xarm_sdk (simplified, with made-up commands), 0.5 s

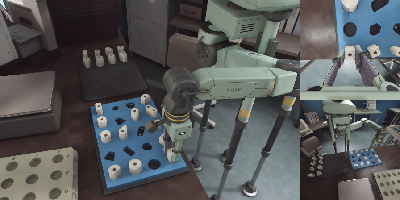R 539 360 60, 1 -1 -100, 0 -100 1, 26. Base. Camera 753 801 659, -23 -73 -64, -95 31 0
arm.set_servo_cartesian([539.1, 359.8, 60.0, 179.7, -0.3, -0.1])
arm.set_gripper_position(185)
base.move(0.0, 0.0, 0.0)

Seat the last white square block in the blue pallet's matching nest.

arm.set_servo_cartesian([539.1, 359.8, 48.6, 179.7, -0.4, -0.1])
arm.set_gripper_position(117)
base.move(0.1, -0.1, 0.0)
